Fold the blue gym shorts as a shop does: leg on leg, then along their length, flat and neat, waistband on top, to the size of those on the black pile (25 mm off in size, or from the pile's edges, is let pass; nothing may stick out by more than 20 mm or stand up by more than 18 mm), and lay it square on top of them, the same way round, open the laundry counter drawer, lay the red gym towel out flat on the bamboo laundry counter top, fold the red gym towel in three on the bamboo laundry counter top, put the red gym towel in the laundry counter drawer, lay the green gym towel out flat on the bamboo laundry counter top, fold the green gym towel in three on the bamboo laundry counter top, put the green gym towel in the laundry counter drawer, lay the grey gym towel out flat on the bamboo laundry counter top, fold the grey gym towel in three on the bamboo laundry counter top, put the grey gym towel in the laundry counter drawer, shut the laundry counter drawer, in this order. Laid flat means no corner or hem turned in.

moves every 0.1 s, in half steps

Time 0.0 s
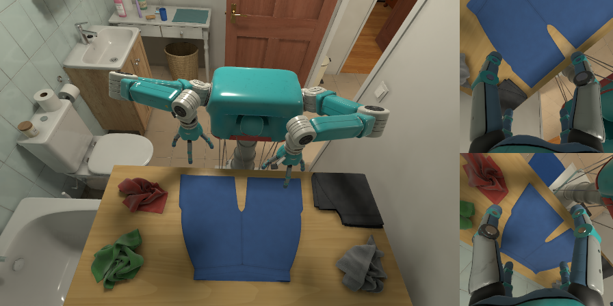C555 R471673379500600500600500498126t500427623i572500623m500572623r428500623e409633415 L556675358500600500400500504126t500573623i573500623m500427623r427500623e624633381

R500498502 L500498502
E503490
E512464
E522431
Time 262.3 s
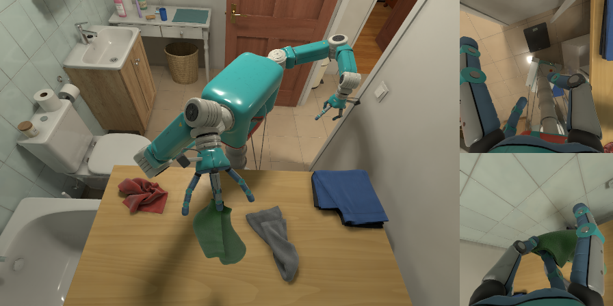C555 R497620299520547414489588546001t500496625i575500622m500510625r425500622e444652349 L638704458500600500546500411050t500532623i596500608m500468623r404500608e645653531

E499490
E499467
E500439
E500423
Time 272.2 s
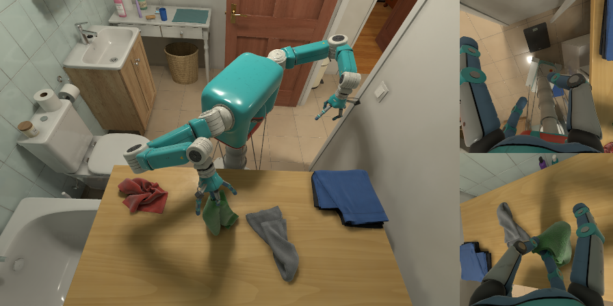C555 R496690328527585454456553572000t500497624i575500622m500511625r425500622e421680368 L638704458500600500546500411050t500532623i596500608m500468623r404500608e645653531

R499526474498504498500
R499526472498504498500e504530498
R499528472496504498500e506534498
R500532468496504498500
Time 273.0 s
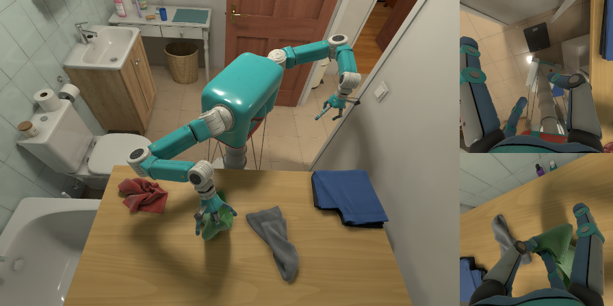C555 R496705314526582449462557573000t500497624i575500622m500511625r425500622e421688369 L638704458500600500546500411050t500532623i596500608m500468623r404500608e645653531

R500540464496506498500
R500540464496506498500
R500542462496506498500
R500542462496506498500
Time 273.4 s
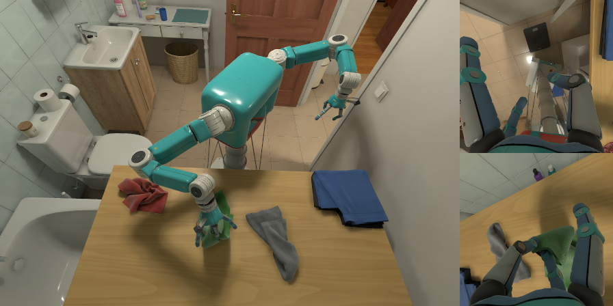C555 R496715305525580446466560573000t500497625i575500622m500511625r425500622e422691369 L638704458500600500546500411050t500532623i596500608m500468623r404500608e645653531

R500544464496506498500
R500544464496506498500
R500544464496506498500
R500542464496506498500
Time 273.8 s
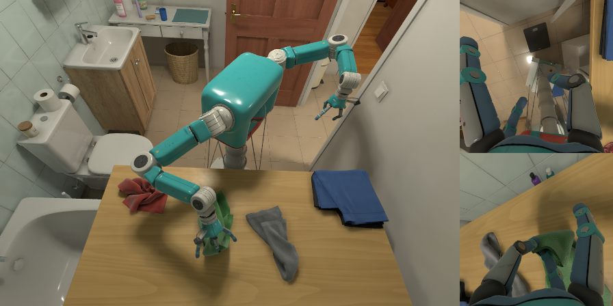C555 R497725297523578443470562572000t500497625i575500622m500511625r425500622e424694367 L638704458500600500546500411050t500532623i596500608m500468623r404500608e645653531

R500542466496504498500
R500542468496504498500e510510492
R500540468496506498500e510508490
R501538470496506498500e512514489
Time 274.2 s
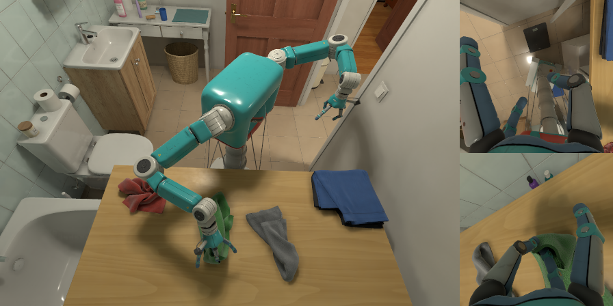C555 R497735289522577439473564572000t500497625i575500622m500511625r425500622e426696365 L638704458500600500546500411050t500532623i596500608m500468623r404500608e645653531

R501538470498504498500e514522491
R499536472498504498500
R499534474496502498500
R499532478496502498500
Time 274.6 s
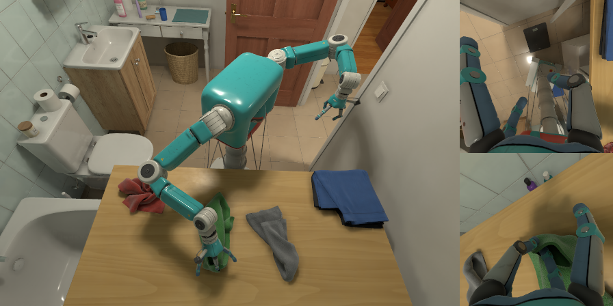C555 R497743283521575437475566571000t500497625i575500622m500511625r425500622e429700363 L638704458500600500546500411050t500532623i596500608m500468623r404500608e645653531

R499530480
R499524482498502498500
R500512490498502498500
hold
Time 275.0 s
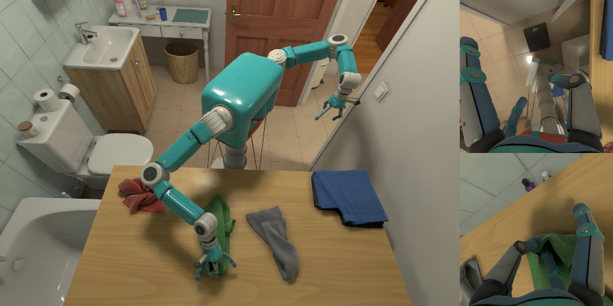C555 R497748280521574436477567570000t500497625i575500622m500511625r425500622e431704362 L638704458500600500546500411050t500532623i596500608m500468623r404500608e645653531

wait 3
Rt500522484i502500499m500468475r498500499
Rt500504494i510500495m500486489r490500495
Rt500482499i513500493m500510497r485500491
Rt500474499i516500490m500518498r484500490
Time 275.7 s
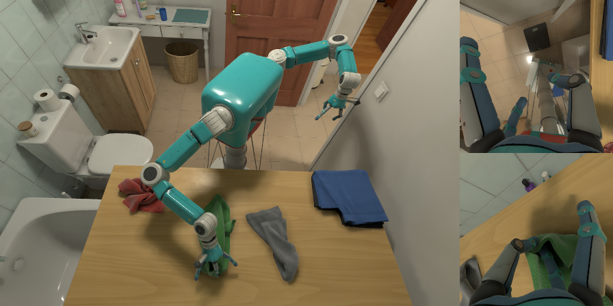C555 R497748280521574436477567570003t500494623i583500618m500510623r418500618e431704362 L638704458500600500546500411050t500532623i596500608m500468623r404500608e645653531

Rt500473499i513500491m500522500r487500491
Rt500485499m500516501r491500493
Rt500496500i505500496
Rm500505501
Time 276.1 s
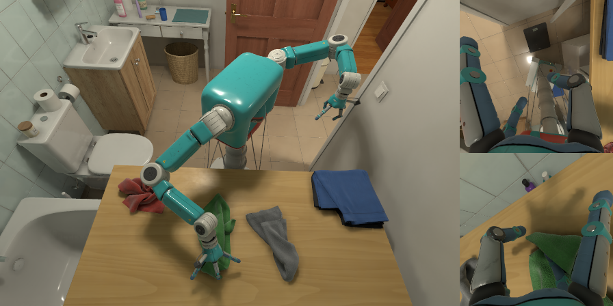C555 R497748280521574436477567570046t500470623i596500609m500529623r405500610e431704362 L638704458500600500546500411050t500532623i596500608m500468623r404500608e645653531

hold
Rr498500498
Rm500502500
Rm500501500
hold
R500496500502500502500
hold
R498498502500500500500m500500501
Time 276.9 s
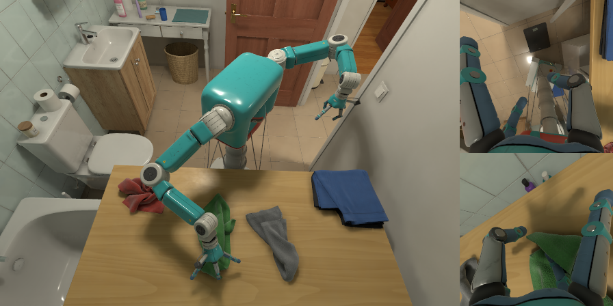C555 R497748280521575437476566571047t500471623i596500609m500531623r405500610e432703361 L638704458500600500546500411050t500532623i596500608m500468623r404500608e645653531

R498498502
hold
Rm500499500
hold
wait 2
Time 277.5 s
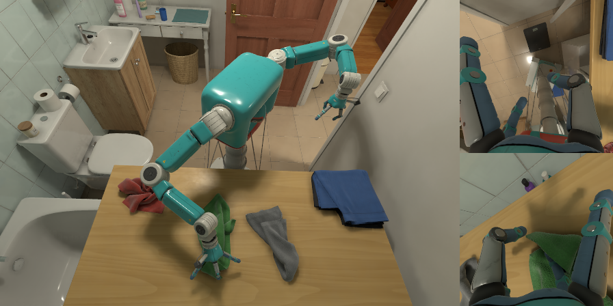C555 R497748280521575437477567571045t500471623i596500609m500529624r405500610e431703362 L638704458500600500546500411050t500532623i596500608m500468623r404500608e645653531

R498482504502500500500
R496466510504500502500
R497458514
R497452512504500502500
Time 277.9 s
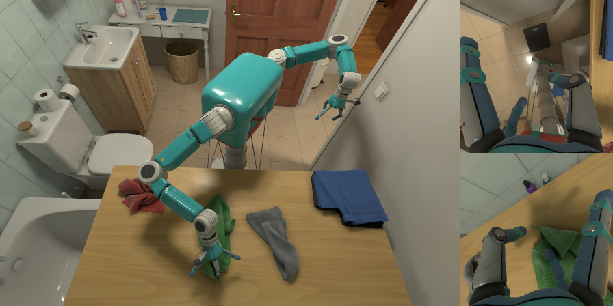C555 R496741282520576438476565572045t500471623i596500609m500529624r405500610e430699361 L638704458500600500546500411050t500532623i596500608m500468623r404500608e645653531

R495450512506500502500
R495452512e494480500
R497456512504500502500e496488500
R496462510e498488498
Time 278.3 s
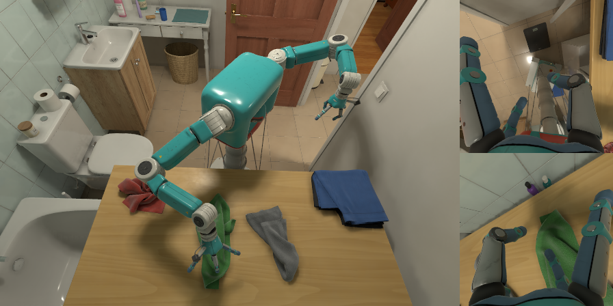C555 R496731285519578441475562574045t500471623i596500609m500529624r405500610e429694361 L638704458500600500546500411050t500532623i596500608m500468623r404500608e645653531

R498478506502498500500e496488500
R498492502e498492500
R498496500500500500500
hold
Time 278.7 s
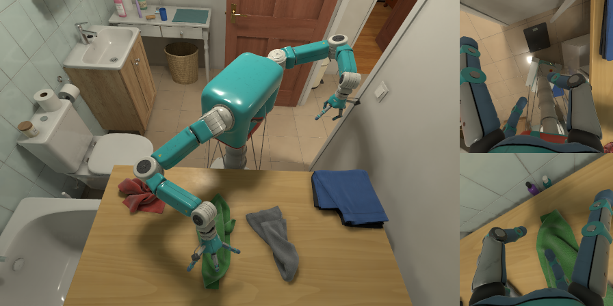C555 R495729285520579442475562575045t500471623i596500609m500529624r405500610e428692361 L638704458500600500546500411050t500532623i596500608m500468623r404500608e645653531

R502494502
R513482515506500500500
R526464533512498501500
R534454542514498501500
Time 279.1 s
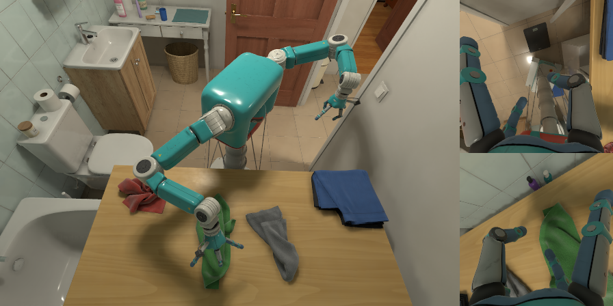C555 R499724290520582446474557578045t500471623i596500609m500529624r405500610e429690359 L638704458500600500546500411050t500532623i596500608m500468623r404500608e645653531

R538450546516498501500
R542450550518496501500
R549450554518496501500
R553454558520496501500
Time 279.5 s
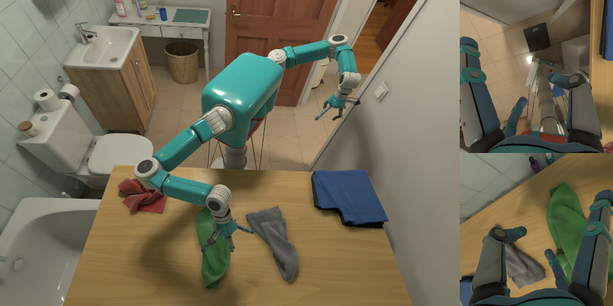C555 R509714302520589458471546584045t500471623i596500609m500529624r405500610e433683353 L638704458500600500546500411050t500532623i596500608m500468623r404500608e645653531

R557460561520496501500
R559470563518496501500
R561478563516496503500
R565484565514494503500
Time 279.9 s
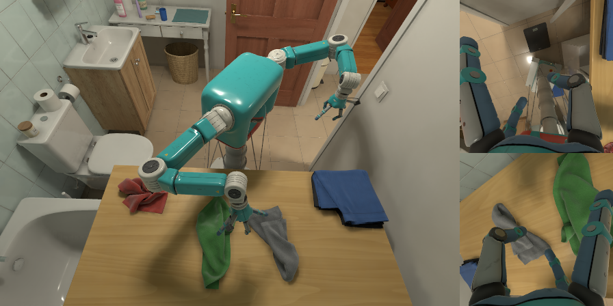C555 R523708316519594471468534588045t500471623i596500609m500529624r405500610e441672346 L638704458500600500546500411050t500532623i596500608m500468623r404500608e645653531

R569486565510494504500
R571486565510494504500
R571488567510494504500
R571490565510494502500
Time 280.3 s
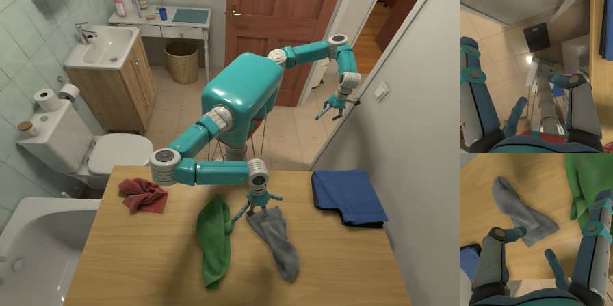C555 R538706330517596479463526589045t500471623i596500609m500529624r405500610e455652342 L638704458500600500546500411050t500532623i596500608m500468623r404500608e645653531

R571490563510494502500
R571492561508494504500e591412518
R569494559508494504500e589432520
R565494555508494502500
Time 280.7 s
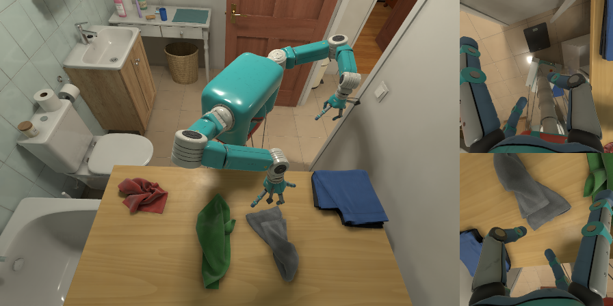C555 R554705343515598485459520589045t500471623i596500609m500529624r405500610e475632346 L638704458500600500546500411050t500532623i596500608m500468623r404500608e645653531

R560494549508494502500
R556496545506494502500
R550498540506496502500e556494503
R529498525e530506495
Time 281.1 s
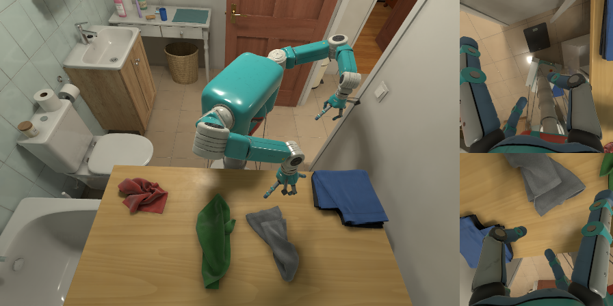C555 R566704353514599490456515588045t500471623i596500609m500529624r405500610e490626350 L638704458500600500546500411050t500532623i596500608m500468623r404500608e645653531

hold
hold
hold
E502500
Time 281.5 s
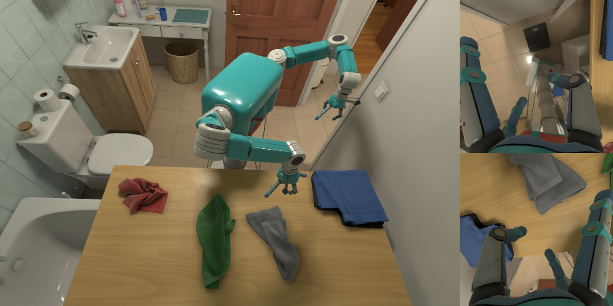C555 R566704353514599491456515588045t500471623i596500609m500529624r405500610e491626349 L638704458500600500546500411050t500532623i596500608m500468623r404500608e645653531

E515502
E539506
E571511
E602515
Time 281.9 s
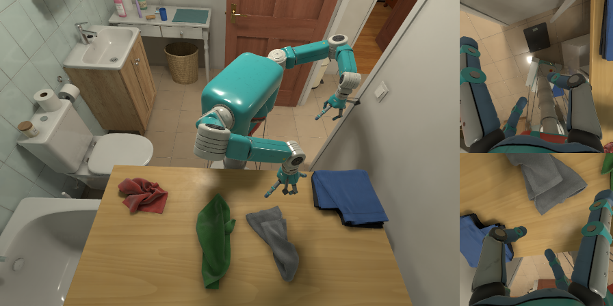C555 R566704353514599491456515588045t500471623i596500609m500529624r405500610e491626349 L638704458500600500546500411050t500532623i596500608m500468623r404500608e645653531

E628519
E645522
E653523
E650522
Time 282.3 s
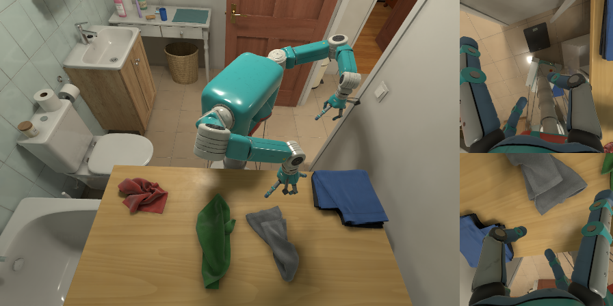C555 R566704353514599491456515588045t500471623i596500609m500529624r405500610e491626349 L638704458500600500546500411050t500532623i596500608m500468623r404500608e645653531

E637520
E614517
E584513
E550507
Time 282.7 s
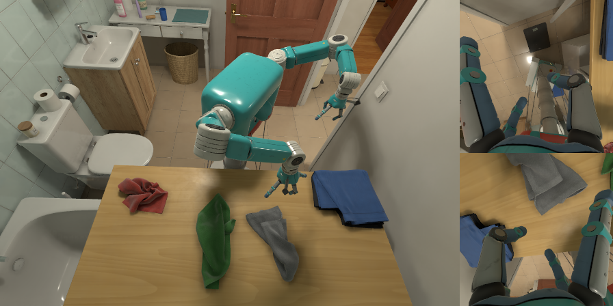C555 R566704353514599491456515588045t500471623i596500609m500529624r405500610e491626349 L638704458500600500546500411050t500532623i596500608m500468623r404500608e645653531

hold
hold
hold
hold
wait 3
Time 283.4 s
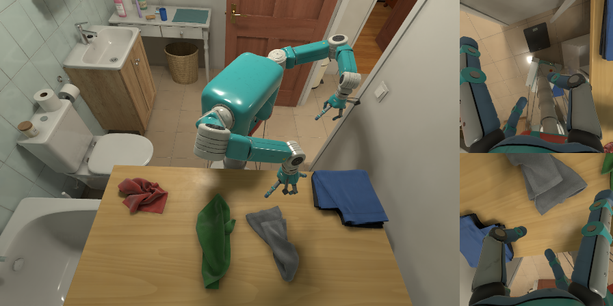C555 R566704353514599491456515588045t500471623i596500609m500529624r405500610e491626349 L638704458500600500546500411050t500532623i596500608m500468623r404500608e645653531

B497500499
B491500498
B484500496
B477500494
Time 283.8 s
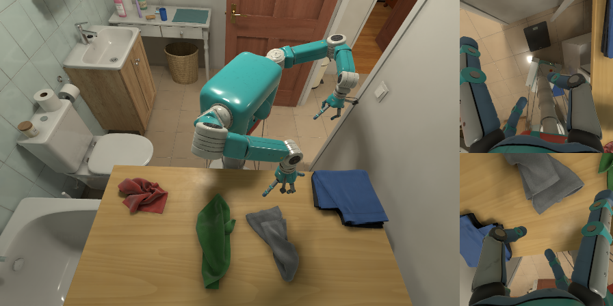C555 R563705355514599491456515588045t500471623i596500609m500529624r405500610e488626351 L635704460500600500546500411050t500532623i596500608m500468623r404500608e642653532

B471500493
B465500491
B460500489
B454500488
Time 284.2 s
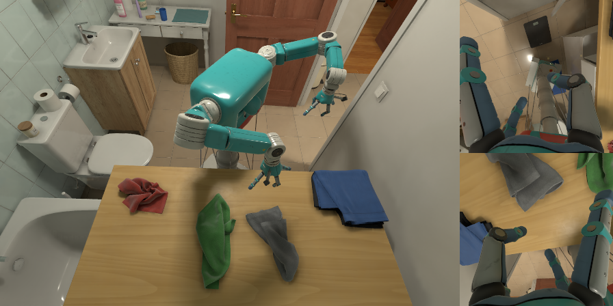C555 R548705362514599490457515589045t500471623i596500609m500529624r405500610e473626360 L623704466500600500544500410050t500532623i596500608m500468623r404500608e631653539

B449500487
B444500485
B440500484
B436500483
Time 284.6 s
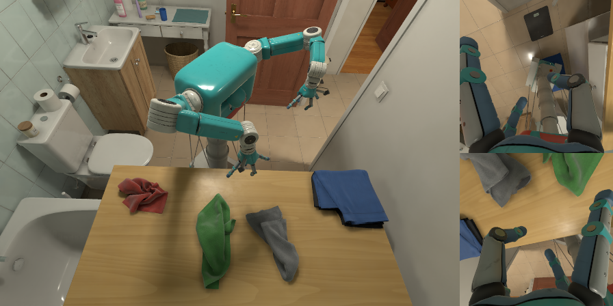C555 R525704375514599490460515590045t500471623i596500609m500529624r405500610e450626375 L602704477500600500542500409050t500532623i596500608m500468623r404500608e612653549

B433500480
L496496501 B431500479
B430500477
R498498501 B428500476
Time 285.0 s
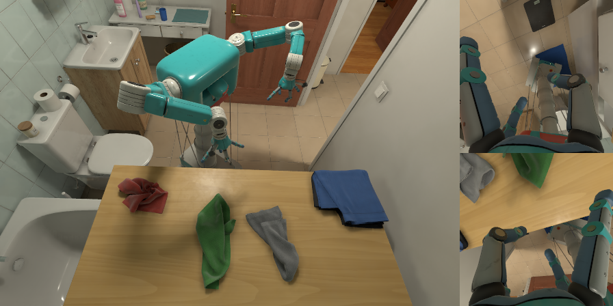C555 R497705393513599489463515592045t500471623i596500609m500529624r405500610e422626395 L578704492500600500539500408050t500532623i596500608m500468623r404500608e590653563

B428500475
B428501474
B429501473
B430501473
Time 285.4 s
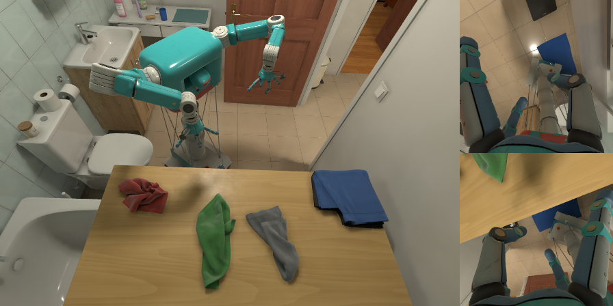C555 R468705411513599489467515593045t500471623i596500609m500529624r405500610e393626417 L552704507500600500535500406050t500532623i596500608m500468623r404500608e568653578

B433501473
B435501473
B437501474
B442501474
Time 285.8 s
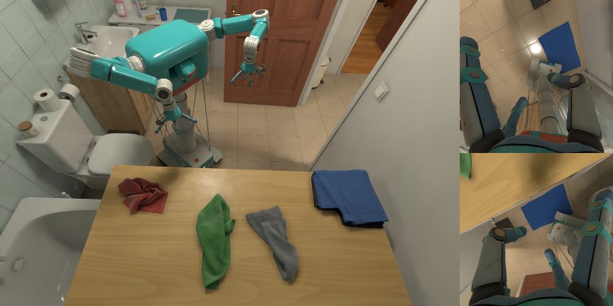C555 R441705430513599488470515594045t500471623i596500609m500529624r405500610e367626438 L530704522500600500532500405050t500532623i596500608m500468623r404500608e548653593

B446502474
B451502475
R500498500 B456501478
B462501480
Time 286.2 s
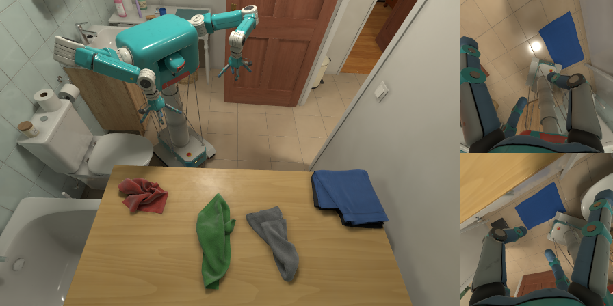C555 R422704444512599488473515595045t500471623i596500609m500529624r405500610e348626454 L513704534500600500529500404050t500532623i596500608m500468623r404500608e533653603

B467501480
B474501482
R500498500 B480501483
B487500486
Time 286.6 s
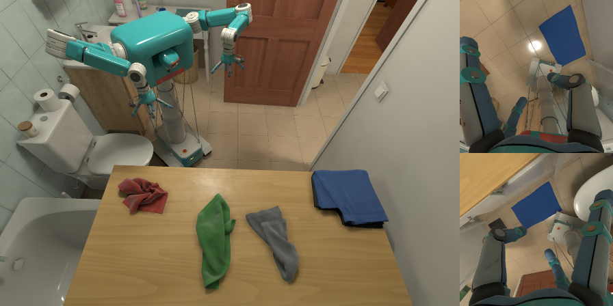C555 R410704452512598488476515596045t500471623i596500609m500529624r405500610e337626464 L503704540500600500526500403050t500532623i596500608m500468623r404500608e526653609

B494500490
B500500490
B504499485
B507499477
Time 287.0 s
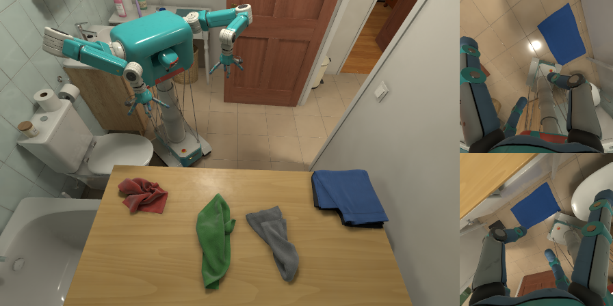C555 R406704452511599487479515597045t500471623i596500609m500529624r405500610e333626467 L502704536500600500523500403050t500532623i596500608m500468623r404500608e527653605

B511498469
B514497461
B516496455
L499498498 B519495449
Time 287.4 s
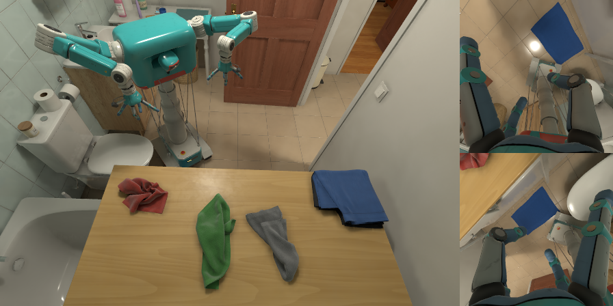C555 R392704448510599486493515599045t500471623i596500609m500529624r405500610e322626474 L500704517500600500508500400050t500532623i596500608m500468623r404500608e534653581

R498498501 B521493448
B522491447
R499498499 B523489444
B524487444
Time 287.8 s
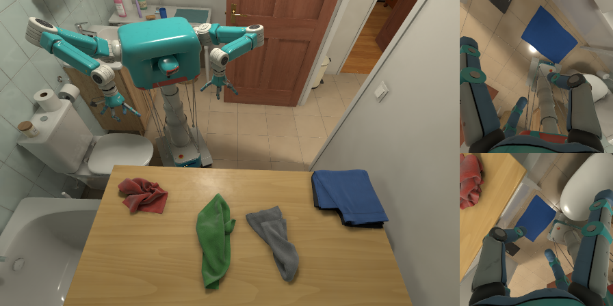C555 R371704444506599484515515598045t500471623i596500609m500529624r405500610e308626485 L491704488500600500486500401050t500532623i596500608m500468623r404500608e539653542

B524485444
B523483444
B521481448
B519478454
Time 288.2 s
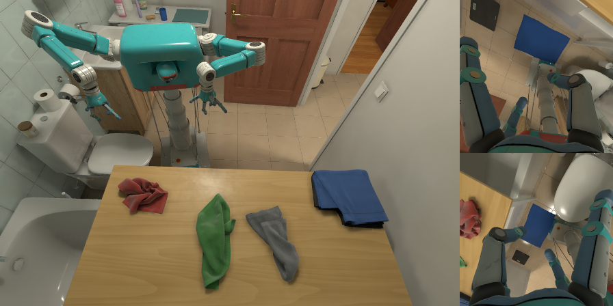C555 R350704444502599483537515592045t500471623i596500609m500529624r405500610e298626498 L477704459500600500464500407050t500532623i596500608m500468623r404500608e536653502

B517476461
B515474468
B511472477
B508471486
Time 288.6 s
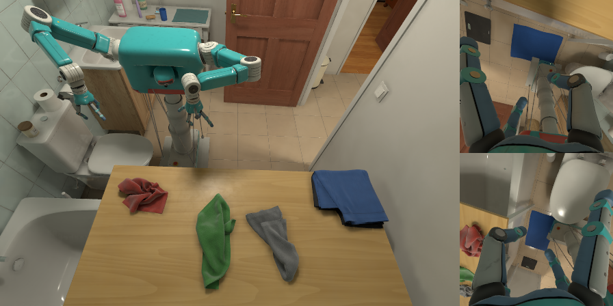C555 R336705447500599483552515584045t500471623i596500609m500529624r405500610e293626508 L463704441500600500449500414050t500532623i596500608m500468623r404500608e528653473

B505469497
R501496502 B502468508
L503496505
hold
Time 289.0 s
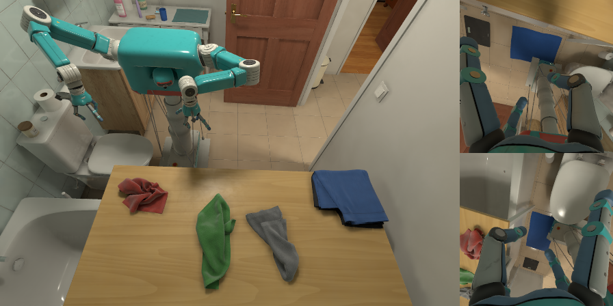C555 R336705444500599483552515584045t500471623i596500609m500529624r405500610e293626506 L463704438500600500449500414050t500532623i596500608m500468623r404500608e528653471

hold
hold
hold
hold
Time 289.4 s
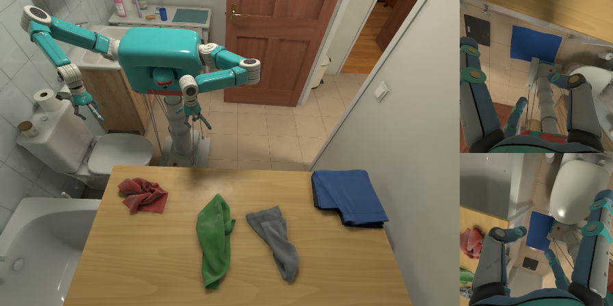C555 R335705445499599483552515584045t500471623i596500609m500529624r405500610e293626508 L462704439500600500448500414050t500532623i596500608m500468623r404500608e528653471

hold
hold
hold
hold
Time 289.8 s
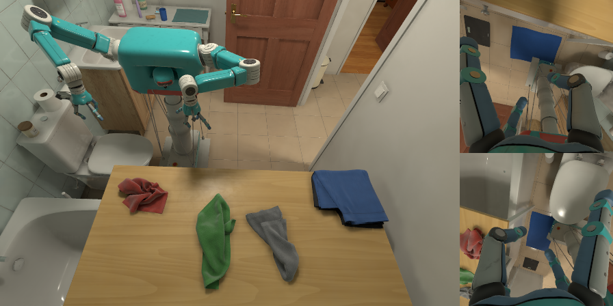C555 R335704446499599483553515584045t500471623i596500609m500529624r405500610e293626508 L462704439500600500448500415050t500532623i596500608m500468623r404500608e528653470

Lt500502501i499500501m500499501r501500501 B500500500
Lt500511503i495500505m500490503r505500505
Lt500525503i486500510m500475503r514500510
Lt500532501i480500513m500465500r520500513
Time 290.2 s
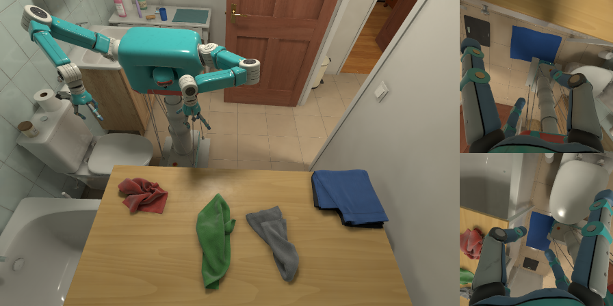C555 R335704446499599483553515584045t500471623i596500609m500529624r405500610e293626508 L462704439500600500448500415070t500542626i592500612m500459626r408500612e528653470

Lt500528498i481500511m500468497r519500511
Lt500519496
hold
hold
